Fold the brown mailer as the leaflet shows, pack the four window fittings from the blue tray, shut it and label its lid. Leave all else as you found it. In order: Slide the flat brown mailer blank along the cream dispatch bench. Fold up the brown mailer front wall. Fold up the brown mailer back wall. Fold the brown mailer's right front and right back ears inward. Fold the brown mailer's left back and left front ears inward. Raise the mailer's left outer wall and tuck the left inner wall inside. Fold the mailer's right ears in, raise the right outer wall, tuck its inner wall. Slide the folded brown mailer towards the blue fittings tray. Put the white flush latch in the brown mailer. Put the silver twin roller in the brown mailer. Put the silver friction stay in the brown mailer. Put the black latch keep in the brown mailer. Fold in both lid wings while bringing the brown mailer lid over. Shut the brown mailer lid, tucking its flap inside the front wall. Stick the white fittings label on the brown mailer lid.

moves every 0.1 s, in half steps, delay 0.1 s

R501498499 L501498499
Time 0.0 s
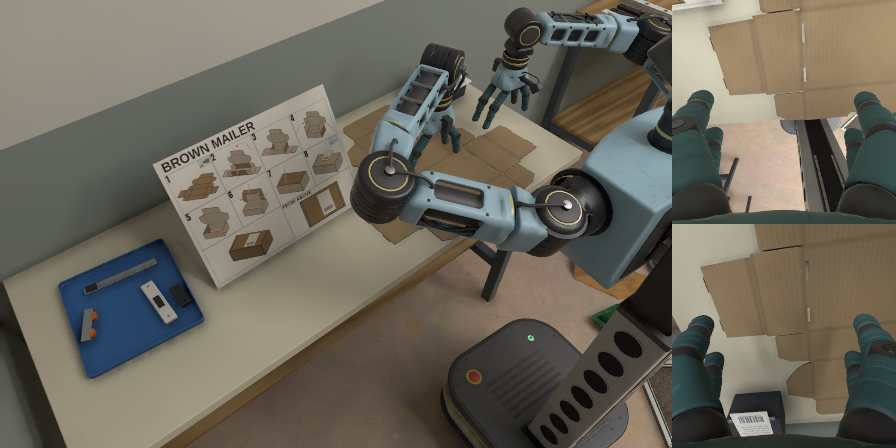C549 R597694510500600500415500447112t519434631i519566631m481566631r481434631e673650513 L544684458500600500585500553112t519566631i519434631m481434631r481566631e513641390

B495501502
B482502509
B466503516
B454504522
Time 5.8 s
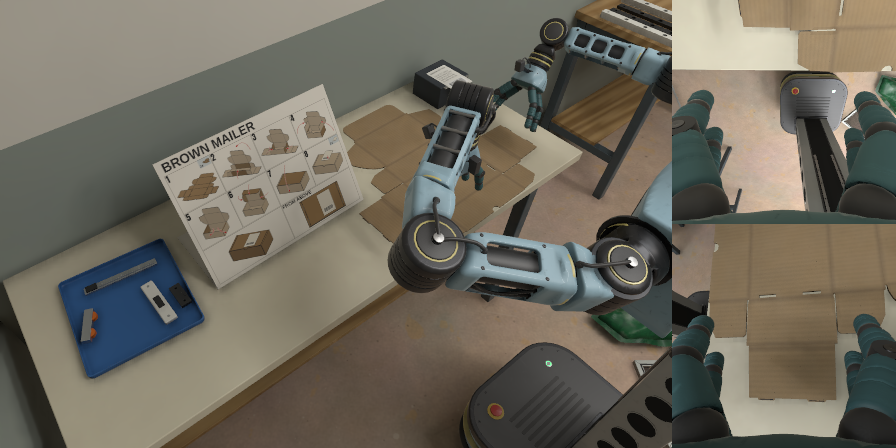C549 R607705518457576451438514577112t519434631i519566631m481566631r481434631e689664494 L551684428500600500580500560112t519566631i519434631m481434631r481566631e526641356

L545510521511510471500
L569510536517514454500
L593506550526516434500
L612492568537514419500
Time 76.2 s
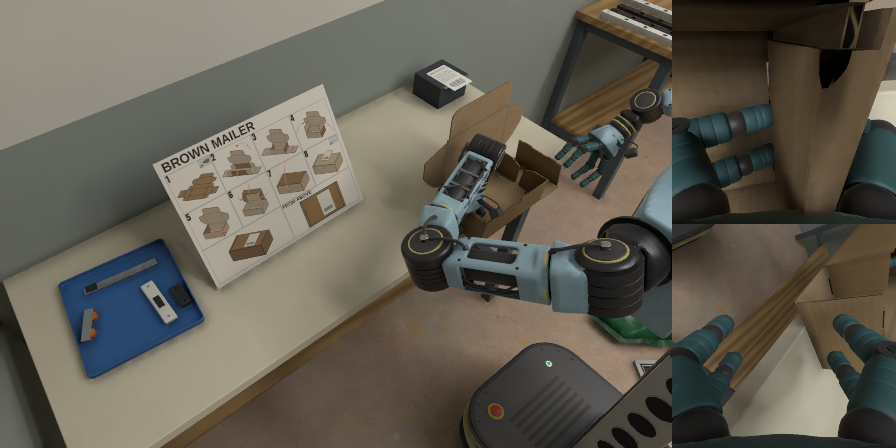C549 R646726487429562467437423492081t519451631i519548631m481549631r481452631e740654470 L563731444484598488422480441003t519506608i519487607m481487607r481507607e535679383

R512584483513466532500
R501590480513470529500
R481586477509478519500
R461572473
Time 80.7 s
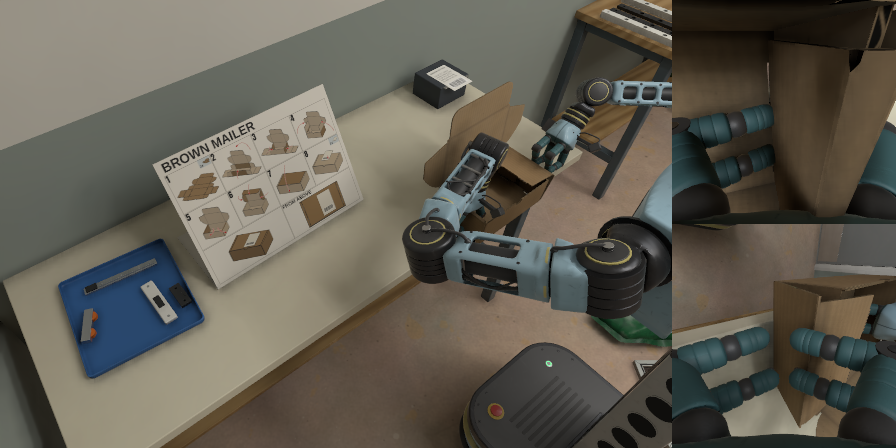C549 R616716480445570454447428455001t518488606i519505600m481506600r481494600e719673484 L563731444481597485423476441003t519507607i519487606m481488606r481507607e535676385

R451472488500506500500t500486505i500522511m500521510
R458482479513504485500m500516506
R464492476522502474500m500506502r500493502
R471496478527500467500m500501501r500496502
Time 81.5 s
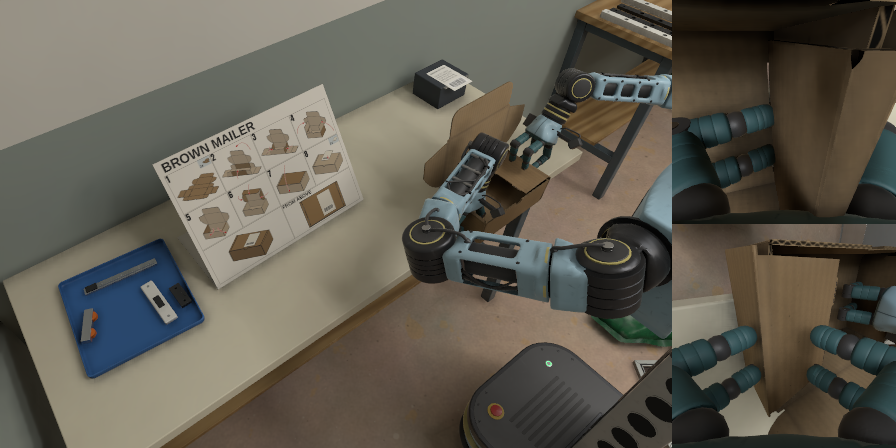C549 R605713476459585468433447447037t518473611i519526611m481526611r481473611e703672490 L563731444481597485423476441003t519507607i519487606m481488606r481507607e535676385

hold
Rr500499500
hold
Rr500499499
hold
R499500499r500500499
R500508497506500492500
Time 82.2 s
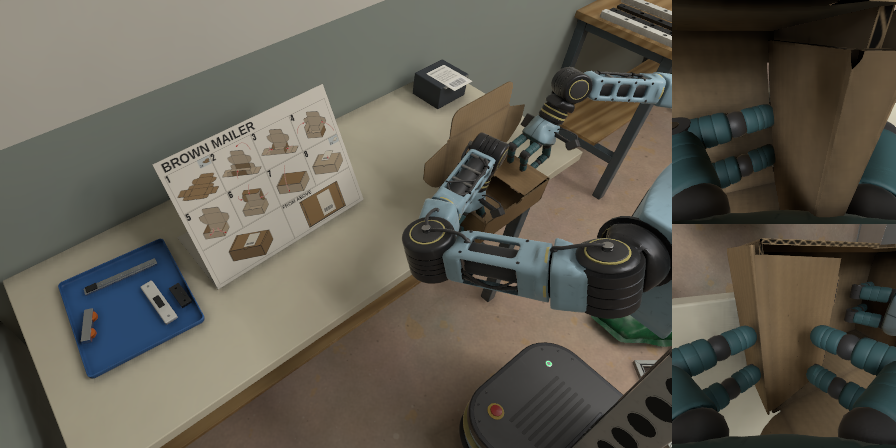C549 R605713476461587471431451446037t518473611i519526611m481526611r481473611e702672491 L563731444481597486423476441003t519507607i519487606m481488606r481507607e535676385

R499520496512500483500e471492507
R500536497518500475500
R501546499521500472500 Lr500481478
R506550503524500470500
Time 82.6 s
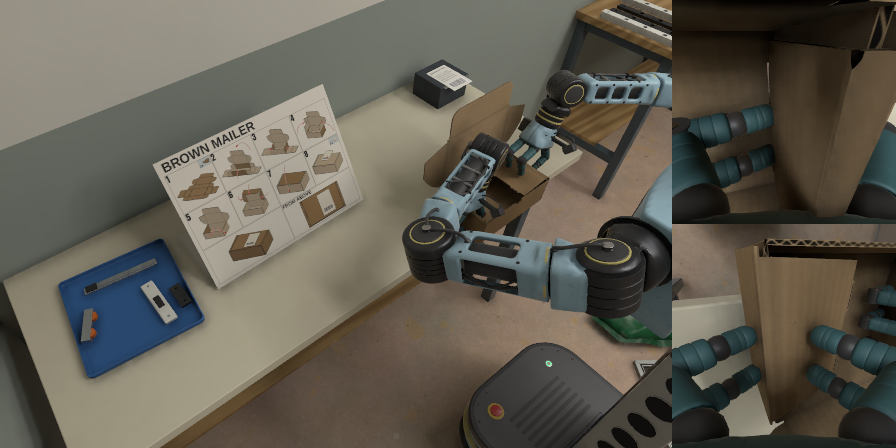C549 R605717476471593478427464442037t518473611i519526611m481526611r481473611e697671492 L563731444481597486423476441003t519507607i519487606m481488606r481507607e535676385

R510548505527502467500
R510540507527502467500
R508532506525500468500r500499500
R507522504518500478500r500499500
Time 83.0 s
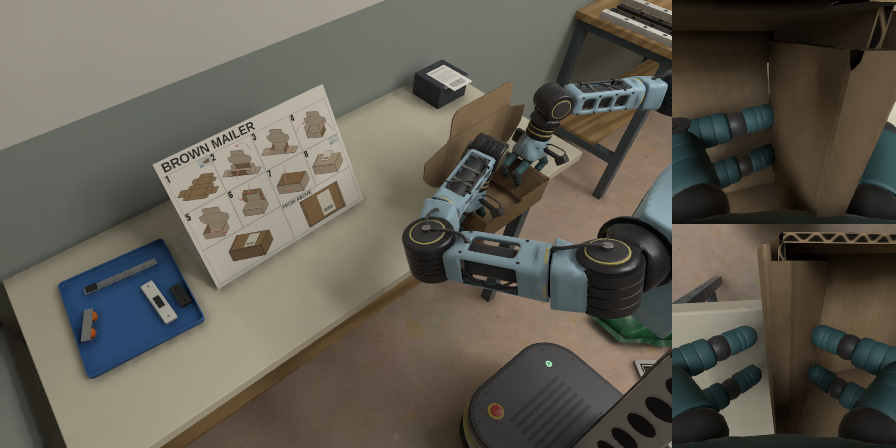C549 R607725477489599491422486439037t518474611i519527611m481527611r481473611e688671492 L563731444481597486423476441003t519507607i519487606m481488606r481507607e535676386

Rr500500501
Rr500500501
Rr500501500
R500502500501500499500r500500499
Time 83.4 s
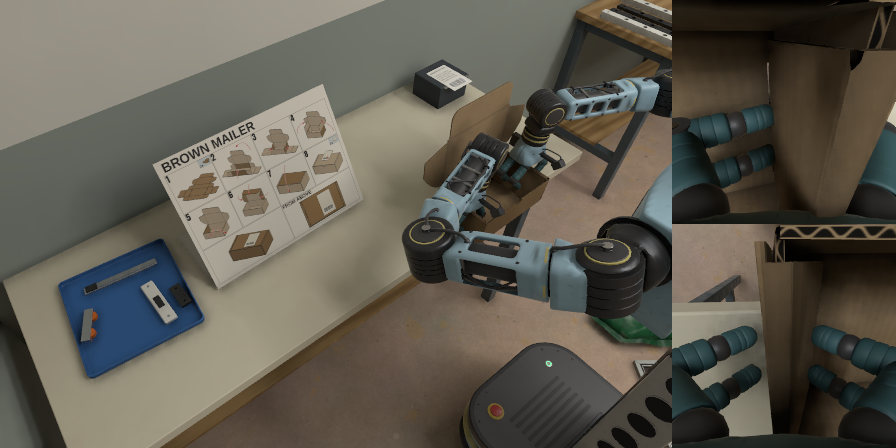C549 R607726478494600496421492439037t518474611i519527611m481527611r481473612e686671492 L563731444481597486423476441003t519507607i519487606m481488606r481507607e535676386

hold
hold
hold
R503502500t500503498r500504498
R503504500501500499500
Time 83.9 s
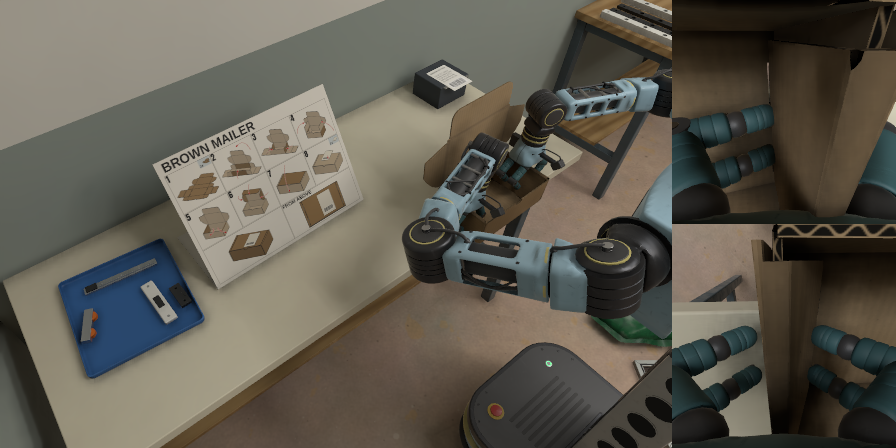C549 R607726478494600496421493439037t518474611i519527611m481527611r481474610e686671492 L563731444481597486423476441003t519507607i519487606m481488606r481507607e535676386

R503504500503500497500t500503499r500504499
R503504500503500494500t500505500r500505500 Li500516489m500516488r500481477
Rt500505500r500505500
R501504501503500497500t500505500r500505500
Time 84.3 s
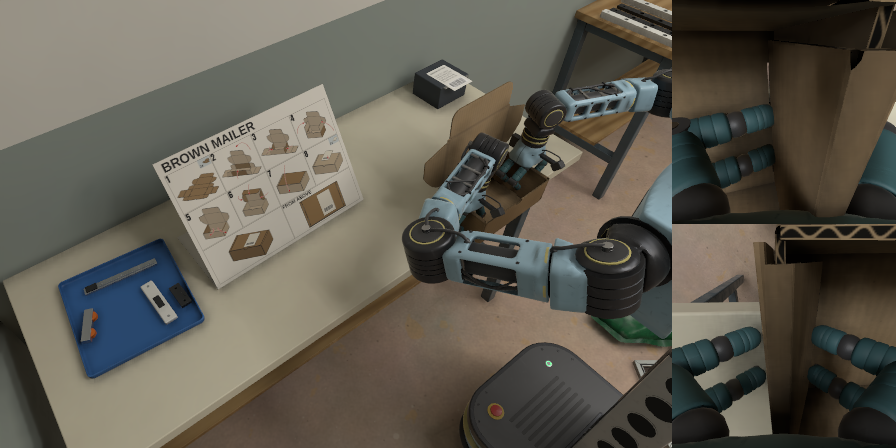C549 R607726478496600497421495439032t518478609i519527611m481527611r481479609e685671492 L563731444481597486423476441003t519507607i519487606m481488606r481507607e535676386

R501504501503500497500t500505500r500505500
R503504500504500496500t500505500r500505500
R503502500t500505500r500505500
R503502500503500497500t500505500r500505500
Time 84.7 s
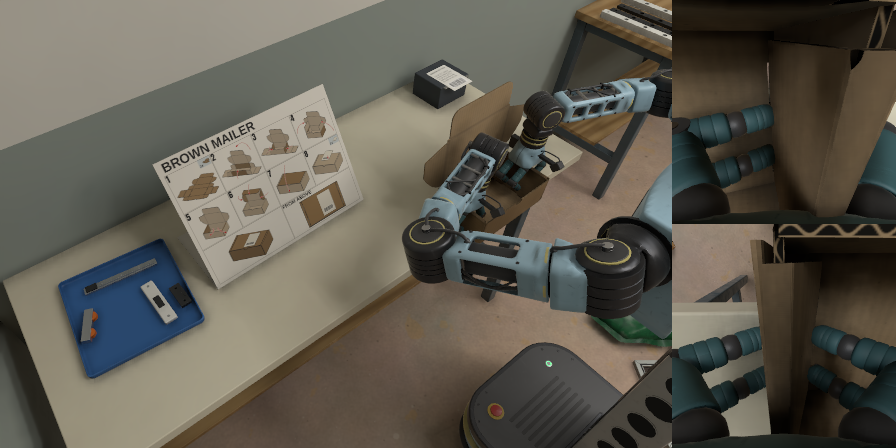C549 R608727478498600499421498439026t518484609i519527611m481527611r481484609e684671492 L563731444481597485423476441003t519507607i519487606m481488606r481507607e535676386

Rt500505500r500505500
R501502501501498499500t500500499i500499500r500501500
Rt500505496i500489495m500489495r500508494
Rt500510490i500479487m500479487r500515486
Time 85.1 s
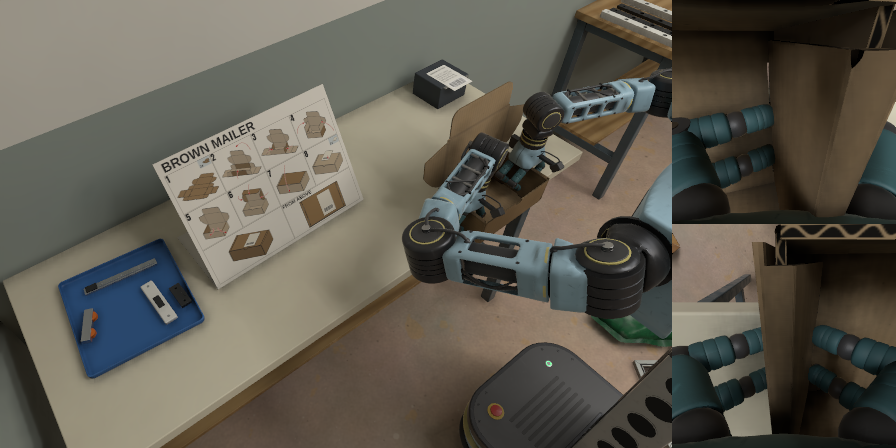C549 R608727478499600500421499438023t518487609i519527611m481527611r481487610e683671492 L563731444481597485423476441003t519507607i519487606m481488606r481507607e535676386

Rt500514488i500474481m500474481r500520480
Rm500476483r500519482
Rt500511491i500479486m500480486
R497498494500500500500t500506496i500491495m500491495r500512490 L500508497
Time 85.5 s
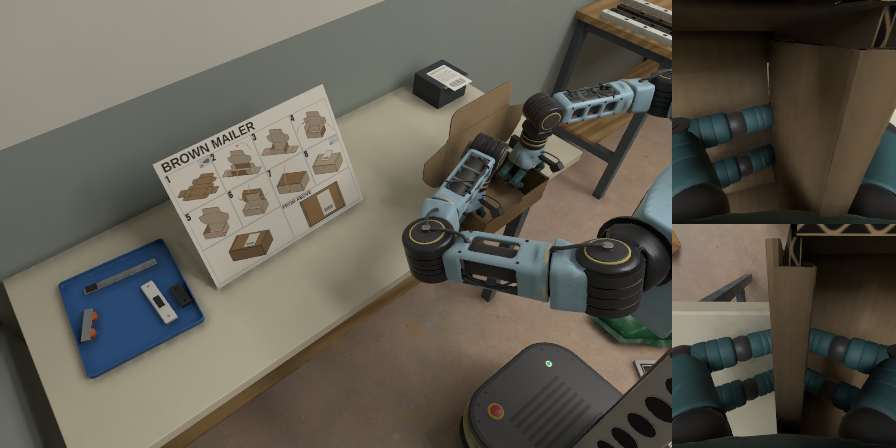C549 R609728479499600500421499438003t519494604i519513604m481513604r481494604e684671492 L563731444481597485423476441003t519507607i519487606m481488606r481507607e535676385

hold
hold
R497502497503500494500t500503498i500494497m500494497r500509493
R497508497507500490500t500501500i500498500m500499500r500505497
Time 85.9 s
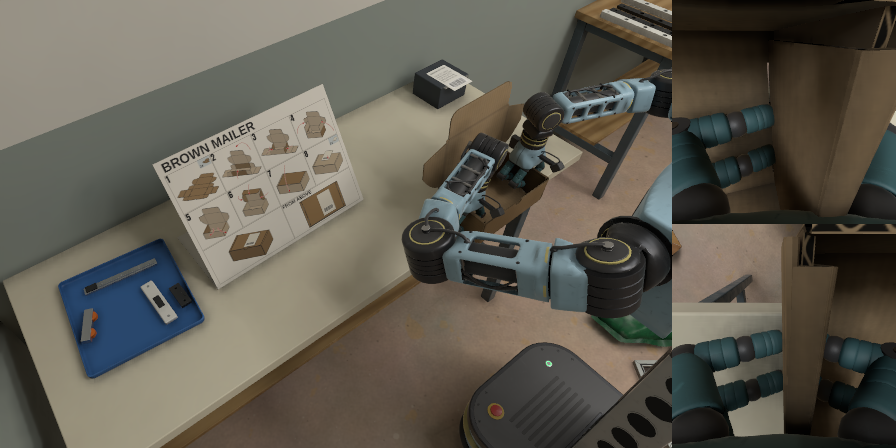C549 R609728479500600500421500439004t519494604i519514605m481514606r481494604e684671492 L563731444481597486423476441003t519507607i519487606m481488606r481507607e535676385

R499512499510500488500t500499501i500501501m500501501r500503498
R499516499512498486500t500499501i500502502m500503502r500502499
R500520500512498486500t500499501i500503502m500504502r500501500
R500522500512498486500t500499501i500504502r500499501
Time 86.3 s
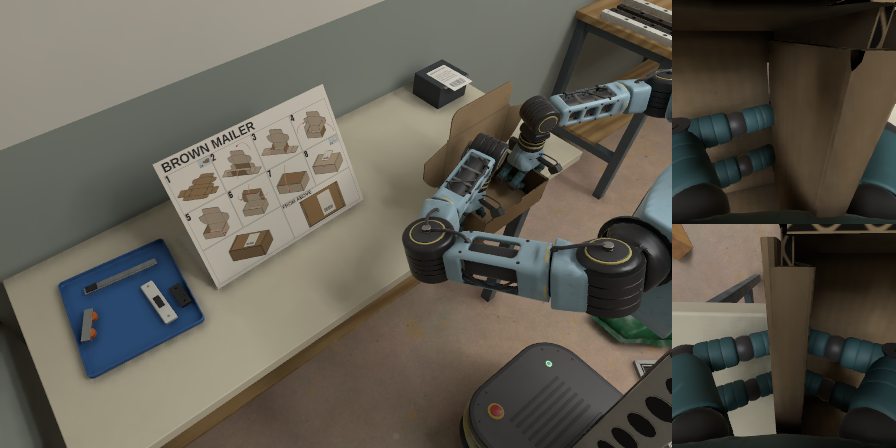C549 R609729479506600505421508439007t519493605i519516607m481516607r481494604e680671492 L563731444481597485423476441003t519507607i519487606m481488606r481507607e535676385

R501514499t500498501m500503501
R500512497504500493500t500503500i500498498m500498498r500504500
R500510497t500504500i500498498m500498498r500504500
Rm500498498
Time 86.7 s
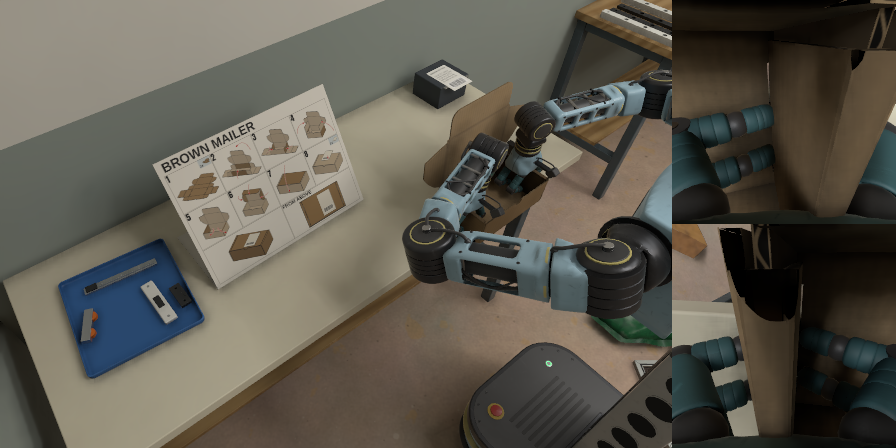C549 R609730480510599509422513439009t519493606i519518608m481518607r481494605e678671492 L563731444481597485423476441003t519507607i519487606m481488606r481507607e535676385

Rr500503500
hold
R497512497t500501500i500499500m500499500r500501500
R497516497t500499500i500499500m500499500r500500499 Lt500487487i500516490m500516489r500481476
R497520497t500498500i500502500m500502500r500498500
R499524496t500496500i500504500m500504500r500497500
R500526497r500497500
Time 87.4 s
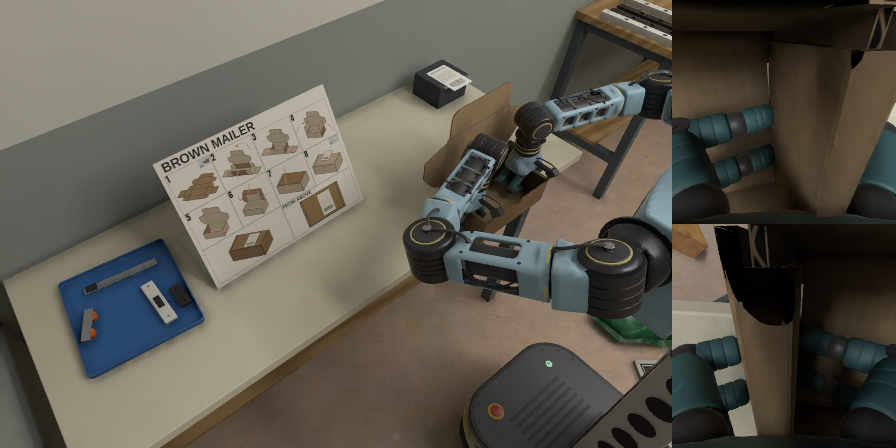C549 R609731480510599509422513439010t519492607i519519607m481519607r481493606e678672492 L563731444481597485423476441003t519507607i519487606m481488606r481507607e535676385

R500526497i500501500m500500499
Ri500498500m500496500
Rm500493500
Rt500498500r500497500
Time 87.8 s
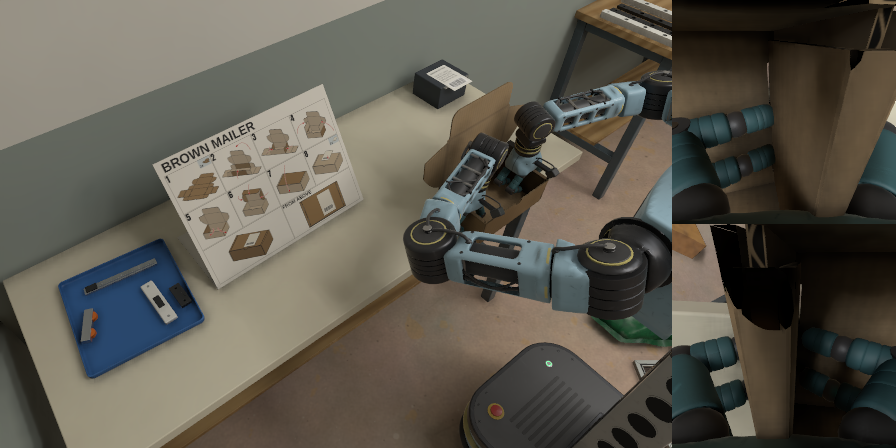C549 R609731480509599508422512439012t519490607i519519607m481517607r481491606e678672492 L563731444481597485423476441003t519507607i519487606m481488606r481507607e536676386

Rt500495501i500497501m500497501r500495501
R501526499i500496501m500499501
Rm500499501r500497501
R501524499t500504501i500496501m500501501r500503502 Lt500488489i500515492m500515491r500482478
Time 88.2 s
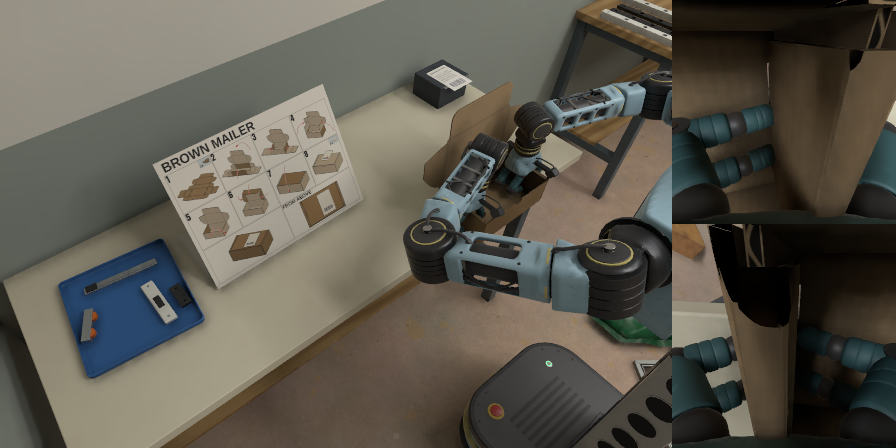C549 R609731479509599508422512439014t519486608i519516608m481515608r481487607e678672492 L563731444481597485423476441003t519506607i519487606m481487606r481507607e536676386

R501510499501500499500t500504501i500501501r500503502 L500502500502502496500t500491491i500511496m500511495r500484482
R503496497499502501500t500504501 L499498501507502490500t500492493i500508498m500508497r500486485
R503494497496502507500t500504501m500501501r500504501 L499498501512500483500t500493494i500506499m500506499r500488487
R502494496494502511500t500505500r500505500 L501498501518500478500t500494495i500505499m500505499r500489488
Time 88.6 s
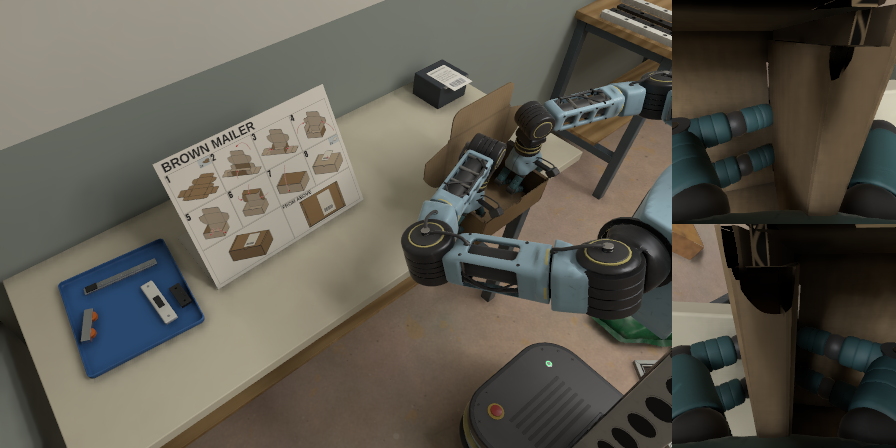C549 R609730479508600506422510439010t519490609i519516609m481516609r481490609e679672492 L563731444486598489422482440004t519507607i519487607m481487607r481507607e534676383

R502496496491502514500t500505500r500505500 L503498500521500475500t500495495i500504499m500504499r500489489
R502498496491502514500t500502500r500503500 L503500500521500475500t500495495i500504499r500490489
R500500497493502510500t500501498i500496498m500496498r500502498 L501500499515500481500r500490490
Rt500503496i500493496m500493496r500505495 L501500499t500495496m500504498r500491490
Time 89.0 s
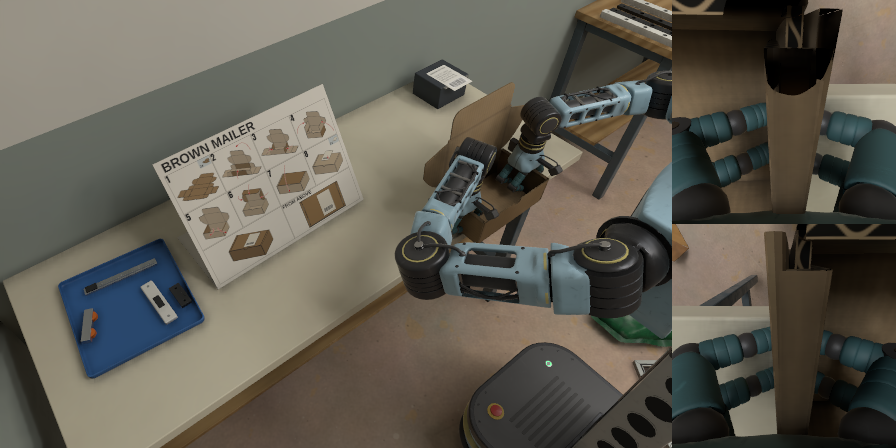C549 R609730479501600501420501440007t519493610i519517609m481516609r481493609e684672492 L563730444498600499421497439005t519507608i519486609m481486609r481507607e532677376

Rt500504496i500491495m500491495r500506494 Li500504498r500491491
Ri500493496m500493496
Lt500496497
Lr500492492
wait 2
R501502499
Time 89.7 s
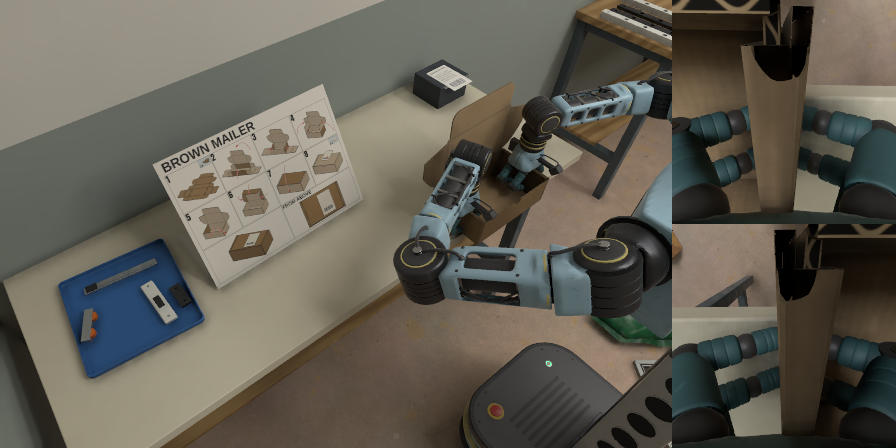C549 R609730479500600501420500440004t519494608i519514608m481514608r481493608e684672492 L563730444500600500421500439005t519507608i519486609m481486609r481507607e531677375

R503502497
hold
hold
Li500504497m500504497r500493493
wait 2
B500502500
B501508500
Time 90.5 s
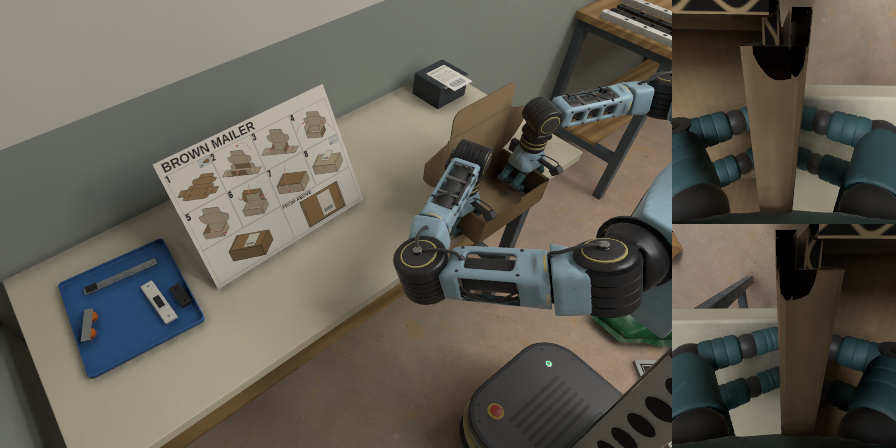C549 R609730479500600500420500440004t519494608i519514608m481514608r481493608e684672492 L563730444500600499421499439005t519507608i519486609m481486609r481507607e531677375

B503518500
R496500496500500500500 Lt500497497i500505496m500505496r500493494 B504528500
B505536500
B506544500
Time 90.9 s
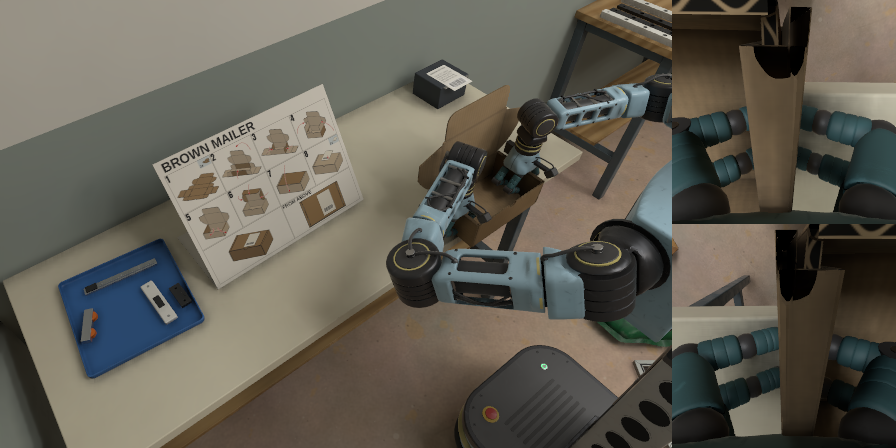C549 R602730475500600500420500440004t519494608i519514608m481514608r481493608e675673487 L556730441499600499421499439005t519507608i519486609m481486609r481507607e522677370

B507552500
B508558500
B509563501
Lt500497498r500494495 B510566501
